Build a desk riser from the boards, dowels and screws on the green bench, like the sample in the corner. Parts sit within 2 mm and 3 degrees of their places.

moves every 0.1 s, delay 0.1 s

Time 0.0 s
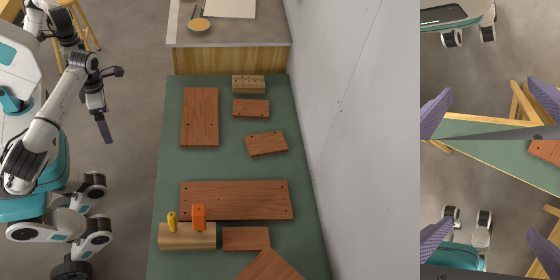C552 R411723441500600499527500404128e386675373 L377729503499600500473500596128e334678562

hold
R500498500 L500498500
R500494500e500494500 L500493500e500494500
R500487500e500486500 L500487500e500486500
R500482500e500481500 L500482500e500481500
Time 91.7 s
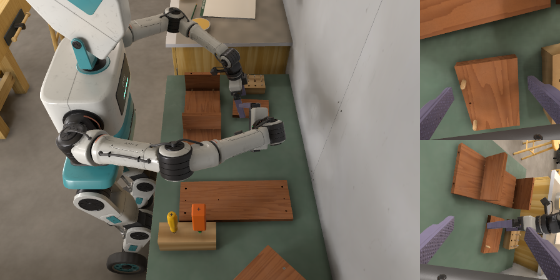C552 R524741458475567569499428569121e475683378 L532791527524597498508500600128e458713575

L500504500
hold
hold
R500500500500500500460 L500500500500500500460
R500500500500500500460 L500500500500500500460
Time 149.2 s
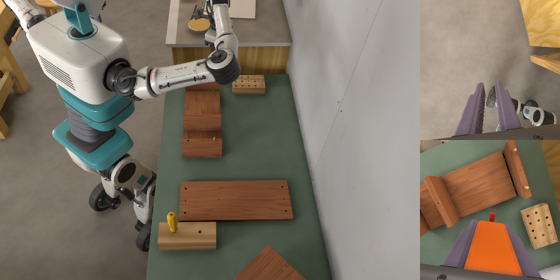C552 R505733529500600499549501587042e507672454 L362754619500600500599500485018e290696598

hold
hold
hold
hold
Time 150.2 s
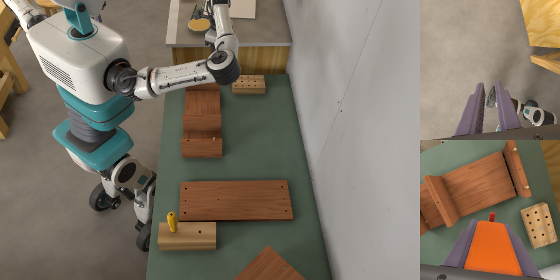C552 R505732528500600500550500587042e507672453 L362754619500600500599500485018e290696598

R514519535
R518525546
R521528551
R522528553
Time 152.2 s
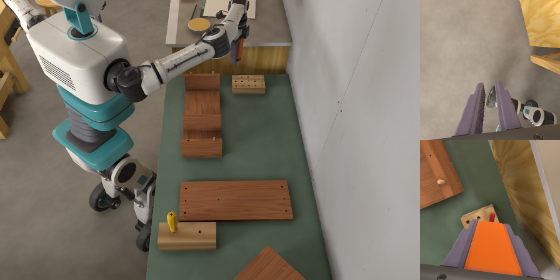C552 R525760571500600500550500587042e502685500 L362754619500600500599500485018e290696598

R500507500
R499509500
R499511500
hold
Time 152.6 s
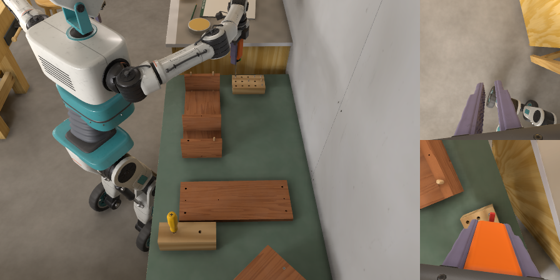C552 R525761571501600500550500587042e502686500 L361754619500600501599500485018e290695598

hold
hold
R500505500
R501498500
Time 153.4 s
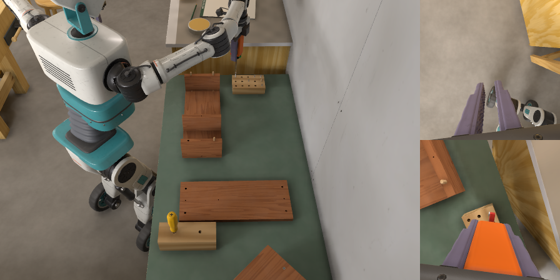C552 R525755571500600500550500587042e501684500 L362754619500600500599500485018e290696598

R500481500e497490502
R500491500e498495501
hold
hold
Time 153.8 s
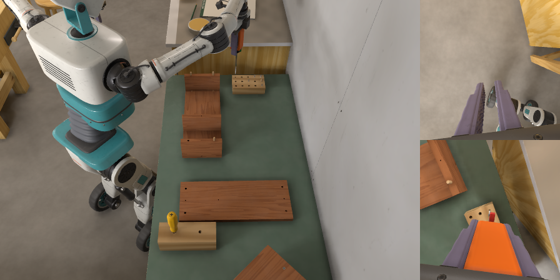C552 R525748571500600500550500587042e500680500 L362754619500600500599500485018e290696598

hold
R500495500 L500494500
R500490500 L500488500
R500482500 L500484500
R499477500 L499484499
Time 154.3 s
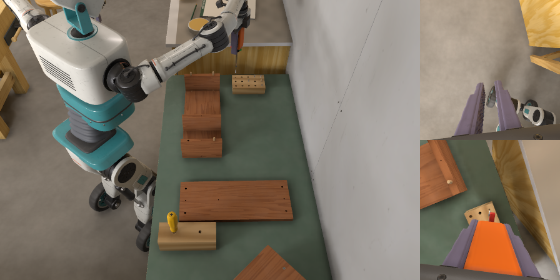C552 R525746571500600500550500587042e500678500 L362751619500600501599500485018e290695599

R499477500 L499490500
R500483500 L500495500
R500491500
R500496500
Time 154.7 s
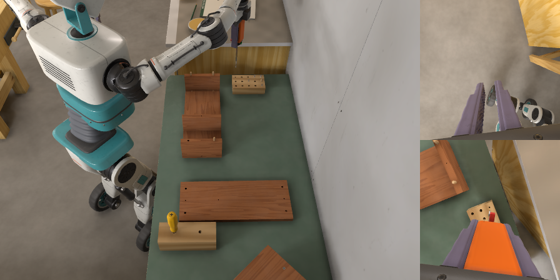C552 R525738571500600500549500587042e498676501 L362747619500600501599500485018e291694599

hold
hold
hold
B499500494
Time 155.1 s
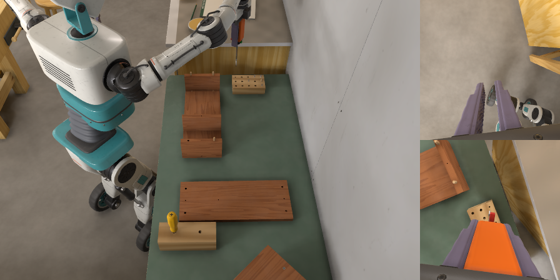C552 R525737571500600500550500587042e498675501 L362747619500600500599500485018e291694599

B497500483
B495500471
R501499498 B493500461
L501500500 B492500451
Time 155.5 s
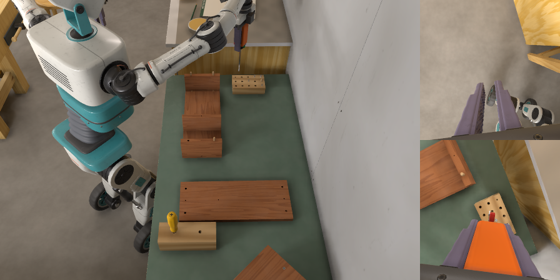C552 R529737560500600500555500584042e498675494 L369747619500600500598500478018e295694602

B490501443
R500499499 B489501436
L500499499 B488501430
R500498499 B488501426
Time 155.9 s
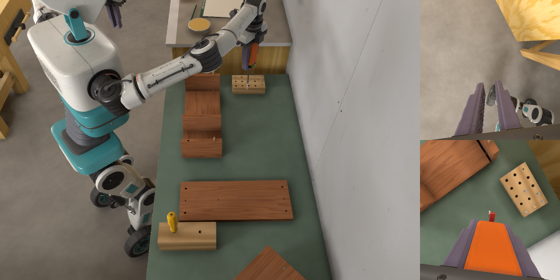C552 R536737528500600500569500572042e494675470 L390747615500600500592500461018e313694612

B487501424
B487501425
B488501427
R499499500 B489501430
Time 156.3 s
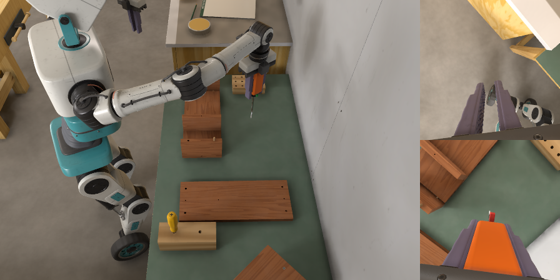C552 R536737487500600500584500554042e482675440 L414747605500600500580500440018e339694620

B489500435
B490500442
B492500451
B494501461
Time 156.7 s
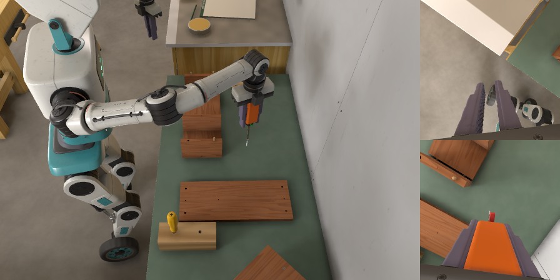C552 R529737453500600501593500537042e466675417 L432747593500600501567501426018e362694622

R500499502 L500501501 B495501472
L499501501 B497500483
R500498502 L498500502 B499499493
hold
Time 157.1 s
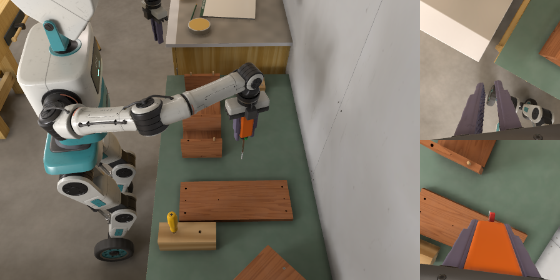C552 R525737440500600500596500529042e457675408 L438747588500600501561500421018e373694621

hold
L500500500
hold
hold
hold
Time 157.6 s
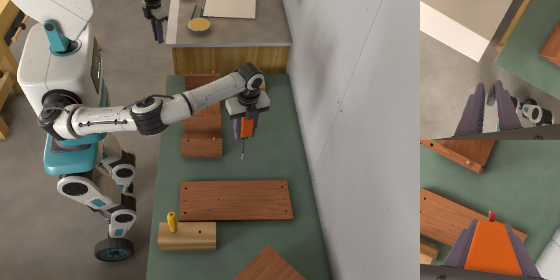C552 R525737441500600500596500530042e457675408 L438747588500600501562500421018e373694621

L504502491500502500524
L510504479500504500500
L518507465500507500500
L524509454500509500500
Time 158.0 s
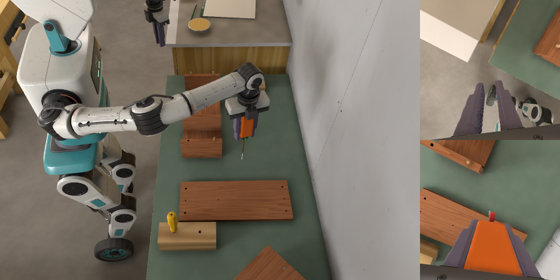C552 R525737441500600500596500530042e457675408 L443748579500600501557500418041e381694620

L527510448500511500500
L528510446499511500500e554495480
L528511446499511500500e552496476
L528511446500511499500e551499471
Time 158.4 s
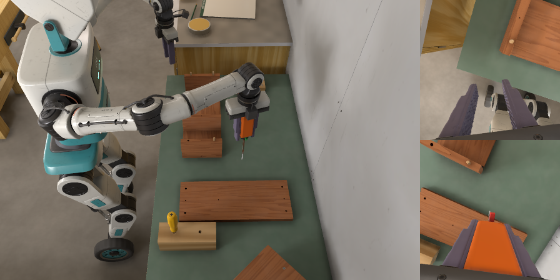C552 R525737441500600500596500530042e457675408 L454753558499600501544501410042e400692614

L528511445500511499500e549501466
L528510445499511499500e546502461
L528511446499511500500e542504458
L529511446499511499500e537504456
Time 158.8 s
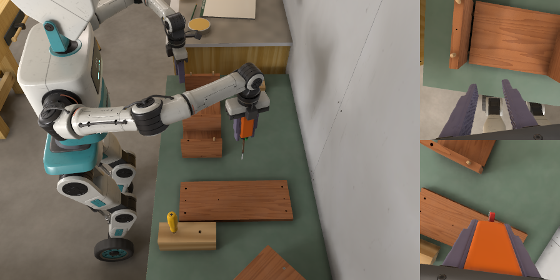C552 R525737441500600500596500530042e457675408 L466758534499600501528501404042e422692599

L529511446499512499500
L529510446499512499500
L528510448499511499500
L526509452500510499500
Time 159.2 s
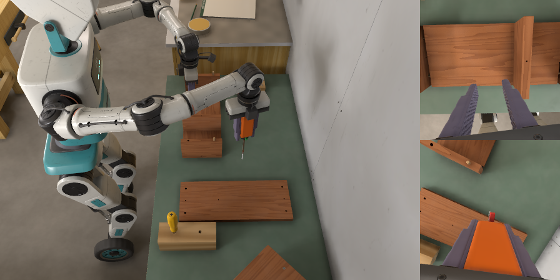C552 R525737441500600500596500530042e457675408 L478763510499600500511500401042e438694577

L521507463500508499500
L514505475499505499500
L507502489
L503500498
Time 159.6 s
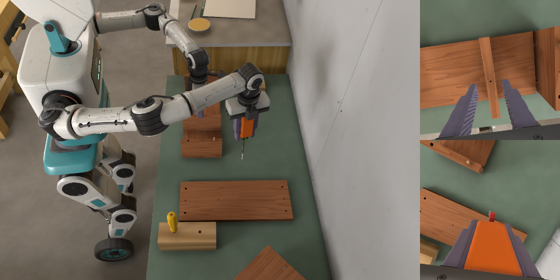C552 R525737441500600500596500530042e457675408 L486766495499600500500500400042e444697558

L501499500500500499500
hold
L500501500
L501505501
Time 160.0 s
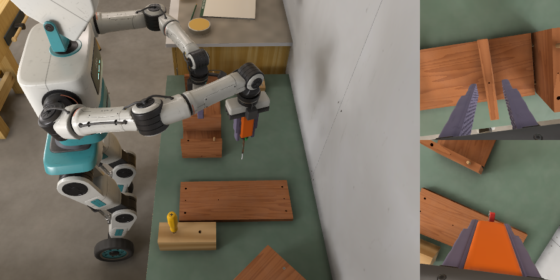C552 R525737441500600500596500530042e457675408 L486765494500600500500500400042e444697557

L501511502
L502521501500500499500
L501531501
L500537500
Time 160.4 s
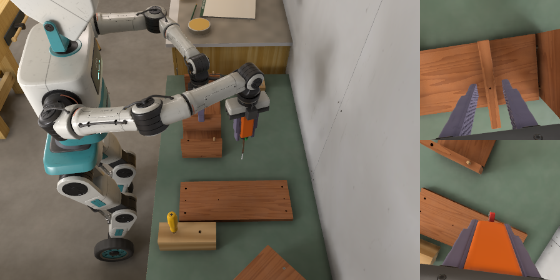C552 R525737441500600500596500530042e457676408 L487773495500600500500500400042e444699557

L500538500
L500532500
L500523501
L500512500
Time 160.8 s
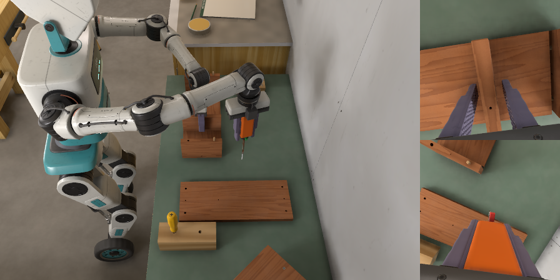C552 R525737441500600500596500530042e457675408 L487788495500600500500500400042e444707556

hold
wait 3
L500500500500500500460
L500500500500500500460
L500500500500500500460
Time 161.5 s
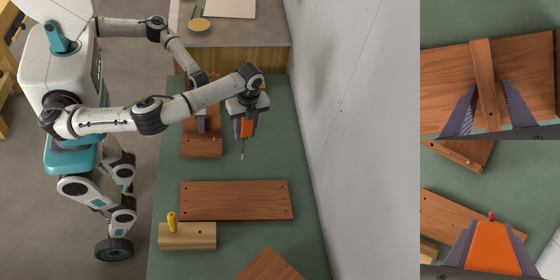C552 R525737441500600500596500530042e457676408 L487790495501600500500500400042e444709556

hold
L500500500500500500462
hold
R499499500 L500499500
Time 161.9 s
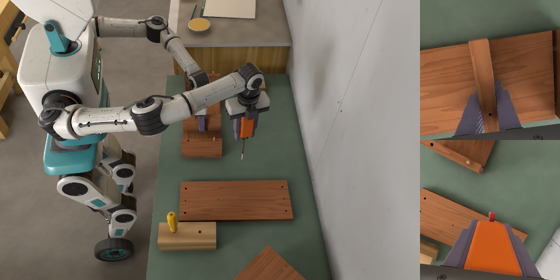C552 R525737441500600500596500530042e457676408 L487790495501600500500500400017e444709555

R497501499504503501500 L500494500
R494503497508506502500 L499486501499500500500
R489506494513509503500 L498471502494497499500
R484507493518512504500 L495459505490495499500
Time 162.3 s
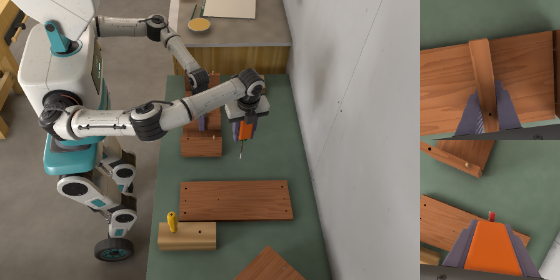C552 R523739440498600509597500524042e456676404 L487787495501600497500497400017e443708557

R482508492520514506500 L492452508487493499500
R482509491520514508500 L491456508486492498500
R482508492520514508500 L494475506490494499500
R482507491520513509500 L496493504495497500500
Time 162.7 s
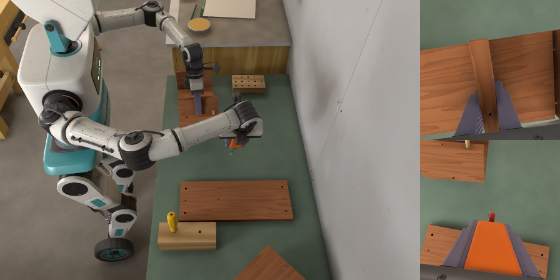C552 R516743436494592538600505503042e450683386 L484770498505597474512474404017e438705576

R483508490520513511500 L498501501499499500500
R484508491520512512500 L500500500
R483507491519511512500
R483506490518510513500 L500497501
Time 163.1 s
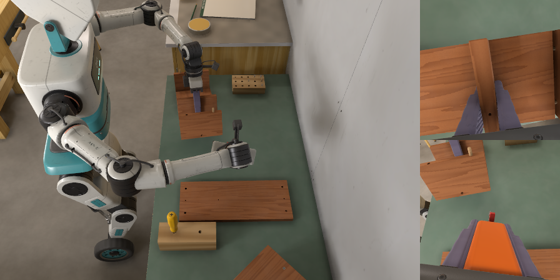C552 R509747433490574566596524488042e442692373 L483772498505596472513472405017e436706579

R482506490519509514500
R483506490519509514500
R484506489518508515500
R483505490517506515500
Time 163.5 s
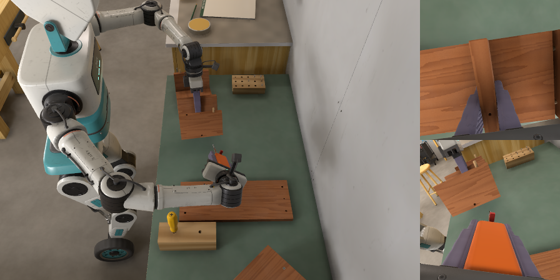C552 R501750428488549586587548485042e436702366 L483772499505596472513472405017e436706579

R486505498515505512500
R489506505511503509500
R492505509505501505500
R496503511
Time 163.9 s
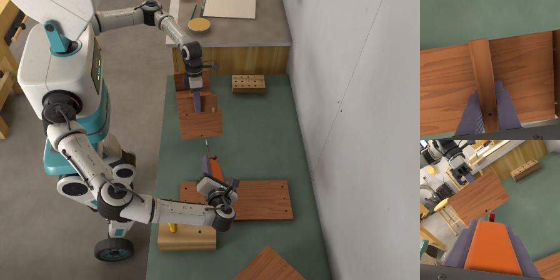C552 R496753428487529595576564491042e433709365 L483772499505596472513472405017e436706579

R498501507
hold
R499499500500500500500
hold
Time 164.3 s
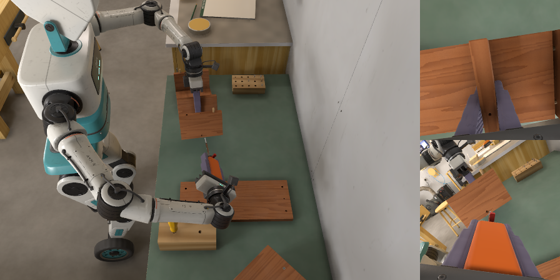C552 R495754430487528595576565491042e433709365 L483772499505596472513472405017e436706579

R498499501
R495499502
R491499504500501500500e495495494
R493500504
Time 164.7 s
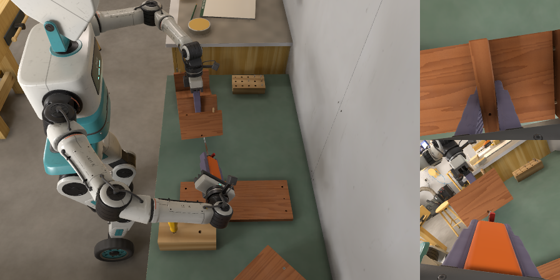C552 R494754431487528595576565491042e432709364 L483772499505596472513472405017e436706579

R497500504500500500500
R499501504
R499501504
R498500505
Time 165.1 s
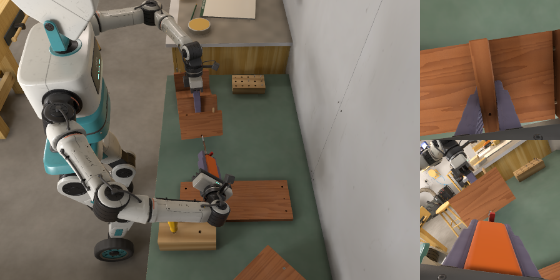C552 R493755433487528595575565491042e431708363 L483772499505596472513472405017e436706579

R498500506
R498501505
R499501505
hold
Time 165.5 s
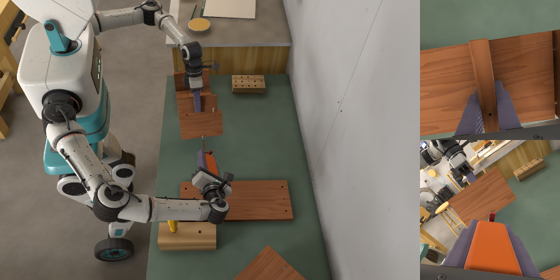C552 R492755435487528595575565491042e431709363 L483772499505596473513472405017e436706579

hold
hold
hold
R498501506
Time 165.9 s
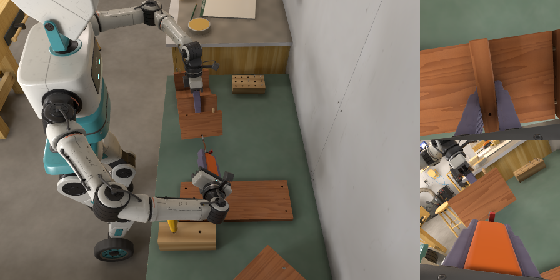C552 R492755435487528595576565491042e431709363 L483772499505596473513473405017e436706579

R497503509
R496504512 L500494496498500499500
R496504515 L500492494
R495504515 L500490491
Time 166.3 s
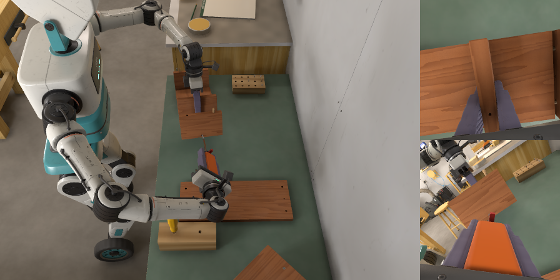C552 R492756437488528595576565491042e431709363 L483773501505597475514474404017e436706579

R495504515 L500488486495501498500
R495505514499498500500 L501487484493501498500
R497502507 L500494493496500499500
R497501505 L500494493495500499500
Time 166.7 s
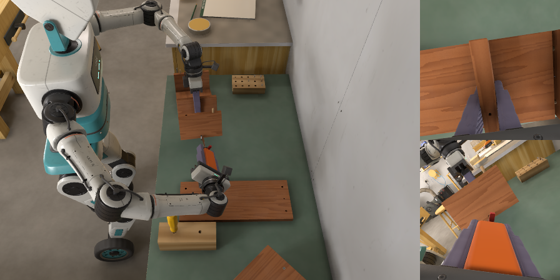C552 R491757443487527595576565492042e432710364 L483771497505596471513471405017e436706579

R497501504 L500493492494500499500
R497501504500499500500 L501494492494500498500
R497501505
R497501507 L501493491493500498500
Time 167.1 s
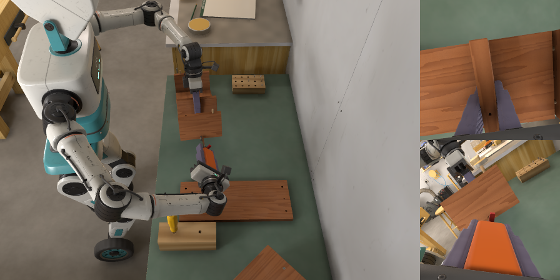C552 R491758443487527596576565492042e432710364 L483771496505596471512470405017e437706578

R497501508499498501500 L500492490
R496501509 L500492489492500498500
R496501510
R496502510 L500492488
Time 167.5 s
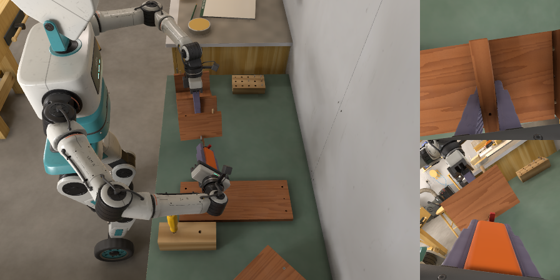C552 R491757443486527595575565492042e432710364 L483771497505595471512470405017e437706578

R496502511 L500492487491501498500
hold
hold
hold
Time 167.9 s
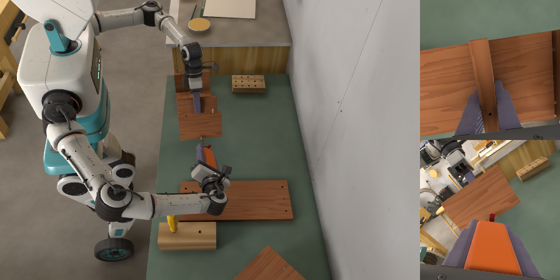C552 R491757444486527595575565492042e432710364 L483771497505595471512470405017e437706578

hold
R497502508500499500500 L500492491493500498500
R497501506 L500494495495500499500
R498500504 L500495499497500499500
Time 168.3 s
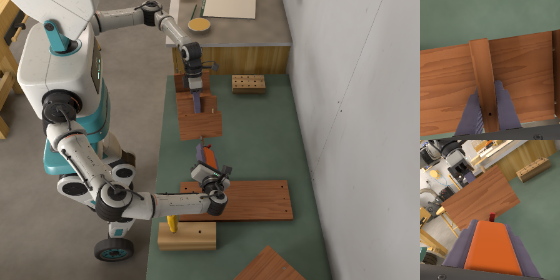C552 R491757444486526596575565493042e432710364 L483771497505595471512470405017e437706578

R499499502499500500500 L500496502499499499500
R500499501 L501497505500499500500
R499499499 L500498506
R499499498 L500498505501499500500
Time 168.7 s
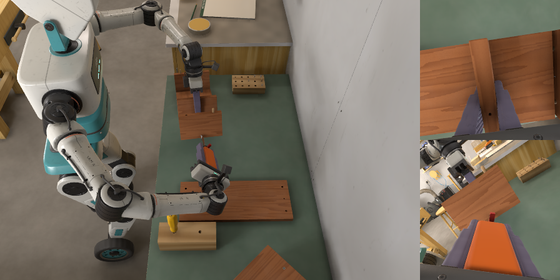C552 R491757444487526596575565493042e432710364 L483771498505596471513471405017e437706579

hold
hold
hold
hold
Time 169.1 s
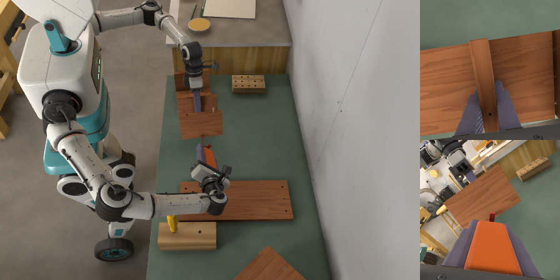C552 R491758444486527595575565493042e432710364 L483772499505596472513472405017e436706579

hold
R500498500
hold
hold
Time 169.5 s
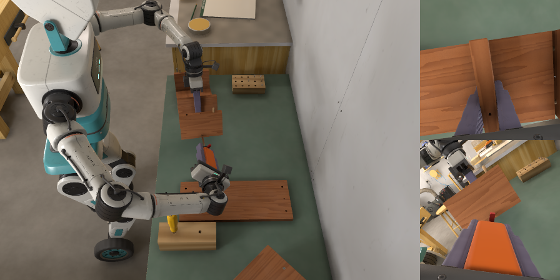C552 R491757444486527595575565493042e432710364 L483772499505596472513472405017e436706579

hold
R500497494
R500495488
R501494482
R502493480
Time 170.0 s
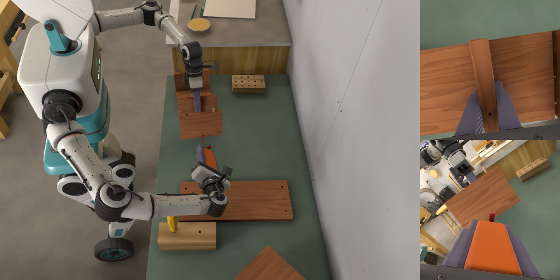C552 R491756441486527595575565492042e432710364 L483772499505596472513472405017e436706579

R503493480
R502493482
R501495487
R500496492
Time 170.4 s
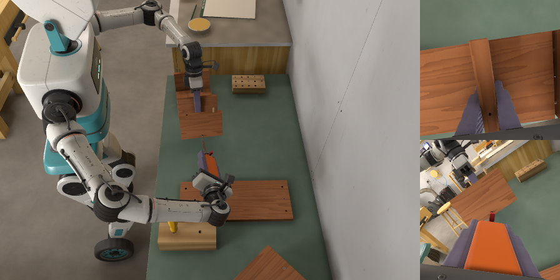C552 R493754432486527595575565493042e431709363 L483772499505596472513472405017e436706579

R498494498
R497490500
R496489502499501500500
R496489503
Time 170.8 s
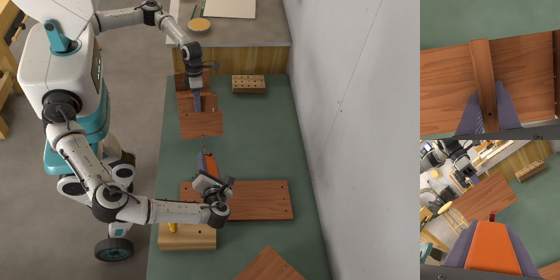C552 R492751431486527595575565492042e430708362 L483772499505596472513472405017e436706579

R497493501
hold
R499499500
R499499501500500499500
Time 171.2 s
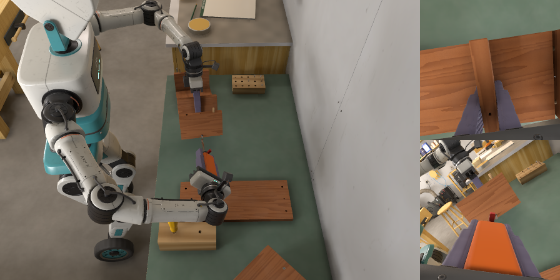C552 R491749431487527595575565491042e428707361 L483772499505596472513472405017e436706579

hold
hold
R500499499
hold
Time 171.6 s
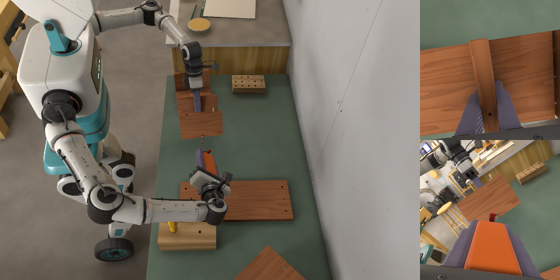C552 R491749431487527595576565492042e428707361 L483772499505596472513472405017e436706579

hold
R501513509
R503526516499500500500
R501521514
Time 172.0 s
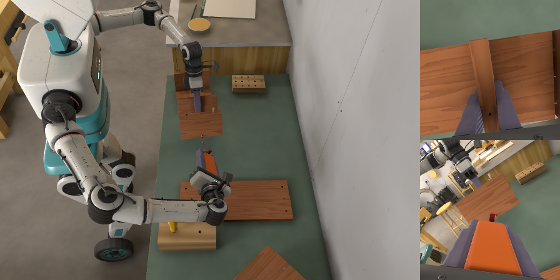C552 R492751433488527595576565491042e429707362 L483772499505596472513472405017e436706579

R499507509
R498500506
R499500505
R499501505
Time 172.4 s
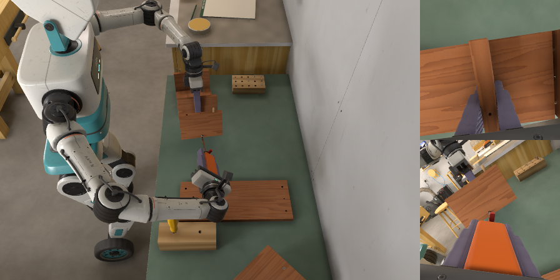C552 R492757438487528595576565491042e431710363 L483772499505596472513472405017e436706579

R499500505 L499496500
R498500505 L499495498499500499500
R498500505 L499495497498500499500
R498501505 L500494494496500499500
